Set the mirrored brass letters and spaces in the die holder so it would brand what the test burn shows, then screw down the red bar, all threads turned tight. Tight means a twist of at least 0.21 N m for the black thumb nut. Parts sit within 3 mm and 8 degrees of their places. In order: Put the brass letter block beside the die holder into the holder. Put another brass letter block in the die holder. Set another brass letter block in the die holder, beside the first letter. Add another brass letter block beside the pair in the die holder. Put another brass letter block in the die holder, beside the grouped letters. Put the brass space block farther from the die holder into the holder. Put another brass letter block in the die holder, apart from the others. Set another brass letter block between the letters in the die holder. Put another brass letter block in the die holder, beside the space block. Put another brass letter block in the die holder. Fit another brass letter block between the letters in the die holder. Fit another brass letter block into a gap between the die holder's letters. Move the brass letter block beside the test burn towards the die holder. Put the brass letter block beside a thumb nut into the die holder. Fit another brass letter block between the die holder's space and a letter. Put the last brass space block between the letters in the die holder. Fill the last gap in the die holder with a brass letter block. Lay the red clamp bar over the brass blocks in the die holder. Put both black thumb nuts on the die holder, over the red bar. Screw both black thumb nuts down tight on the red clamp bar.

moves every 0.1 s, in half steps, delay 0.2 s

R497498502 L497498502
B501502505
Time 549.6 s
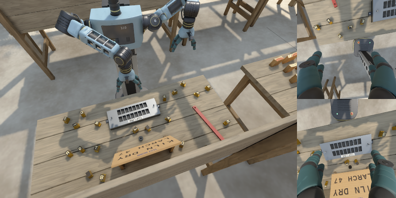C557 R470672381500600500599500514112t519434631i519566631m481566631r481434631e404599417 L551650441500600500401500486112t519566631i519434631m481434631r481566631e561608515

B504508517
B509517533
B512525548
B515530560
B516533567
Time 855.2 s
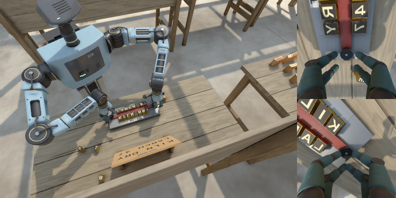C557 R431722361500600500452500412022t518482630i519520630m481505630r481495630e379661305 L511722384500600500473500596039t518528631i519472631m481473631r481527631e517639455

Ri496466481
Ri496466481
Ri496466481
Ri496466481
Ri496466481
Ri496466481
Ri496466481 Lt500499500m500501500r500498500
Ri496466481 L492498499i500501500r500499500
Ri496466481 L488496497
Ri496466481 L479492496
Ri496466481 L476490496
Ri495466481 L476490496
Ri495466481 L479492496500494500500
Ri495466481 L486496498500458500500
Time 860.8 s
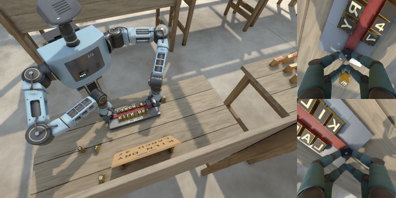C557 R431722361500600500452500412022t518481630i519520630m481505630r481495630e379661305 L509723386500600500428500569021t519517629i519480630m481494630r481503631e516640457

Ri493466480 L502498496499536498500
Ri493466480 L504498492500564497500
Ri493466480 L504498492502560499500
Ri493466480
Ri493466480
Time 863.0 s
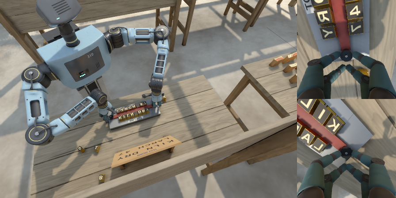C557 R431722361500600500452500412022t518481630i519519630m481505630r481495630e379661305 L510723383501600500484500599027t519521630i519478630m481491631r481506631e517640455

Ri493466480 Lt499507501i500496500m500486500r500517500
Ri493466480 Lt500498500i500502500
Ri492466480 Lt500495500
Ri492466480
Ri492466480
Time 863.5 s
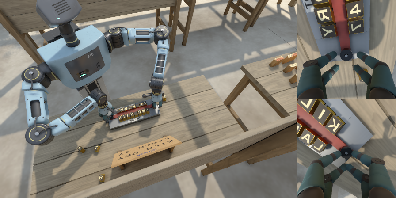C557 R431722361500600500452500412022t518481630i519519630m481505630r481495630e379661305 L511723384501600500483500599044t518530631i519470631m481474631r481527631e517640455

Ri492466480
Ri492466480
Ri492466480
Ri492466480
Ri492466480
Ri492466479
Ri492466479
Ri492466479
Ri492466480
Ri492466480
Ri492466480 L497498500m500501500r500498499
Ri492466479 L494498499t500496499i500506499m500506499r500493498
Ri492466479 L489496499t500500501i500500501m500501500r500499500e502492496
Ri492466479 L482492499t500497499i500505499m500505499r500495499
Ri492466479 L478490497t500501501i500499501m500498501r500503501
Ri492466479 L478490497
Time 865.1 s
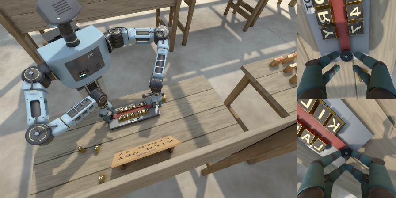C557 R431722361500600500452500412022t518481630i519519630m481505630r481495630e379661305 L510723383501600500483500599035t518526630i519475630m481476631r481524630e517640454

Ri492466479 L480492498500494500500
Ri492466479 L489496499500460500500m500498500
Ri492466479 L493498501498420501500
Ri492466479 L496498501498390501500
Ri492466479 L497498502498378501500e500502500
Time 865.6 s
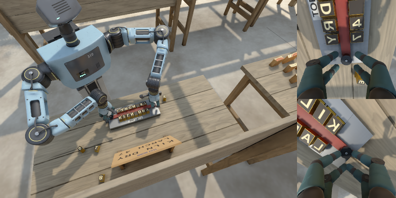C557 R431722361500600500452500412022t518481630i519519630m481505630r481495630e379661305 L506721383501600500477500597037t518527631i519474631m481474631r481526631e517639454

Ri491466479 L499500506500376500500
Ri491466479 L503502510500382500500
Ri491466479 L505504519500416500500
Ri491466479 L506504523t500494500i500506500m500505500r500495500
Rt502521491i491466479 L504504522
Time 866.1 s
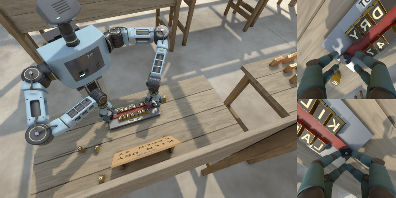C557 R431722361500600500452500412022t518481630i519519630m481505630r481495630e379661305 L506721383500600500411500545037t518527631i519474631m481473631r481527631e517640455

Ri491466479 L504504518t500494500m500505500r500495500
Ri491466479 L501502512t500494500i500506500m500505500r500495500
Ri491466479 Lt500494500i500501500m500505500r500495500
Ri491466479 Lt500499500m500505500r500495500
Ri491466479 Lm500505500r500495500
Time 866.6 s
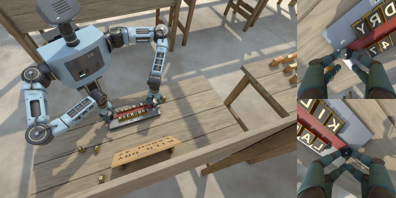C557 R431722361500600500452500412022t519481630i519519630m481505630r481495630e379661305 L507722387500600500404500528025t518519632i519478632m481479631r481520631e516640459

Ri491466479 Lt500500499i500501499m500505500r500495500
Ri491466479 Lm500505500r500495500
Ri491466479 Lm500505500r500495500
Ri491466479 Lm500505500r500495500
Ri491466479 Lm500505500r500495500
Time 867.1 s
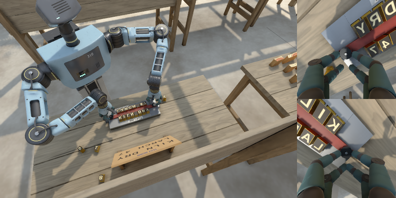C557 R431722361500600500452500412022t519481630i519519630m481505630r481495630e379661305 L507722388500600500404500528026t518520631i519477631m481486631r481514631e516640459

Ri491466479 Lm500505500r500495500
Ri491466479 Lm500505500r500495500
Ri491466479 Lt500495498i500507498m500506497r500494497
Ri491466479 Lt500486495i500521492m500518490r500482490
Ri491466479 Lt500478490i500533484m500528480r500472480
Ri491466479 Lt500477489i500536481m500530478r500469477
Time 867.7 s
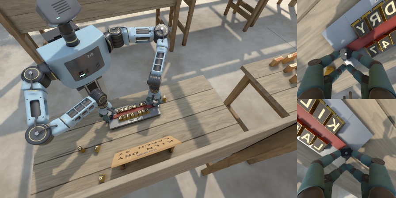C557 R431722361500600500452500412022t519481630i519519630m481505630r481495630e379661305 L507722388500600500404500528024t518519631i519478631m481494631r481506631e516640459

Ri491466479 L498498501500506500500t500477489m500530478
Ri491466479 L503498498500534500500r500470478
Ri492466479 L509498495500562500500
Ri492466479 L508498497500558500500
Ri492466479
Ri492466479
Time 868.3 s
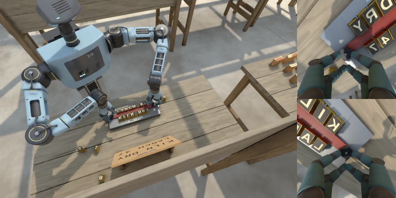C557 R431722361500600500452500412022t519481630i519519630m481505630r481495630e379661305 L508722387500600500410500543021t519517630i519480631m481495630r481505630e516640459

Ri492466479 L500498500
Ri492466479
Rt501516494i497472486m500476485r500524485 Lt499483493i500528487m500523485r500476485
Rt500506499i497490497m500491496r500509496 Lt499494498i500510497m500508496r500491496
Rt500499500i500501500m500501500r500499500 Lt500501500i500499500m500499500r500501500
Rt500497500i500503500m500503500r500497500 Lt500503500i500497500m500497500r500503500
Rt500495500i500505500m500505500r500495500 Lt500504500i500495500m500496500r500505500
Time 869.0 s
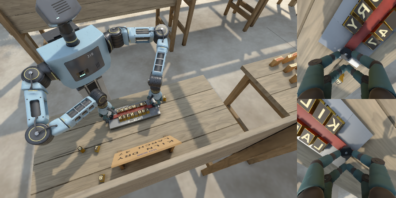C557 R431722361500600500452500412023t519480631i519520630m481505630r481494630e379661305 L509722387500600500416500555024t520519630i519479631m481494630r481505630e516640458

Rt500489500i500512500m500519500r500481500 Lt499511500i500488500m500482500r500519500
Rt500490500i500510501 Lt499512500i500491500m500482501r500519501
Rt500497500i500504500m500515500r500485500 Lt498506501i500498500m500485501
Rt500502500i500498500m500508500 Lt499499500i500503500
Lt499496500m500496500
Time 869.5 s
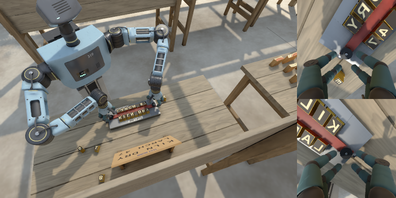C557 R431722361500600500451500413045t519469631i519531631m481522631r481478631e379661305 L509722387500600500417500556046t520531631i519469631m481478631r481522631e516640458

Rt500502500 Lr500502500
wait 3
R497498500 L497496500
R497488500 L497488500
R496476501 L497476502
R492460503 L499460506
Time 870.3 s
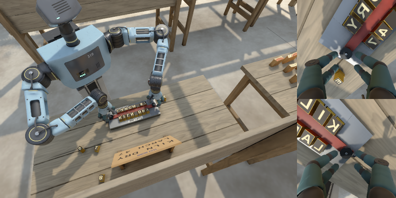C557 R431722361500600500451500413040t519472631i519528631m481527631r481473631e379661305 L509722387500600500417500556039t518528631i519472631m481473631r481527631e516640458

R483448508e502488499 L504446515e496478524
R465436517e495476491 L513436533
R445430527 L523430553
R435430533 L530428568
R448448528 L530430571
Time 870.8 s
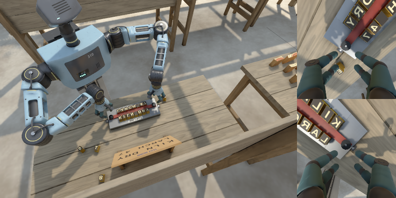C557 R429714362500600500451500413039t519472631i519528631m481527631r481473631e379658304 L510714389500600500417500556039t518528631i519472631m481473631r481527631e516637463

L522452551
L511476527
hold
hold
hold
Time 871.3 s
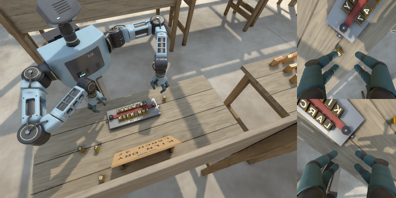C557 R420704366500600500451500413039t519472631i519528631m481527631r481473631e378654303 L516701401500600500417500556039t518528631i519472631m481473631r481527631e511636477

hold
hold
R497500502
R497500502
hold
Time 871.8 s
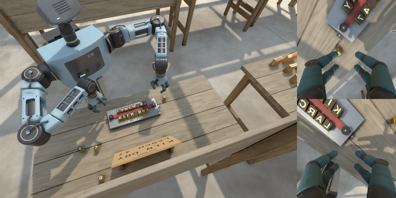C557 R420704366500600500451500413039t519472631i519528631m481527631r481473631e378654303 L516701401500600500417500556039t518528631i519472631m481473631r481527631e511636477

hold
hold
hold
hold
hold
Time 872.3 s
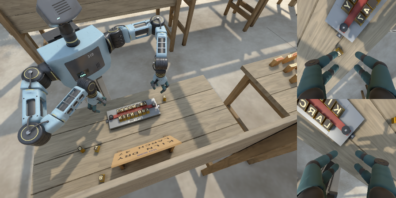C557 R420704367500600500451500413039t519472631i519528631m481527631r481473631e378654303 L516701401500600500417500556039t518528631i519472631m481473631r481527631e511636477

hold
hold
hold
hold
hold
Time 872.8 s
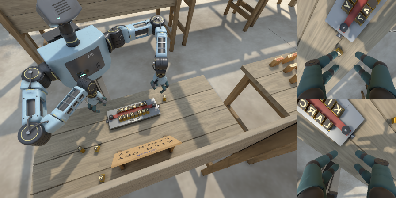C557 R420704367500600500451500413039t519472631i519528631m481527631r481473631e378654303 L516701401500600500417500556039t518528631i519472631m481473631r481527631e511636477

done
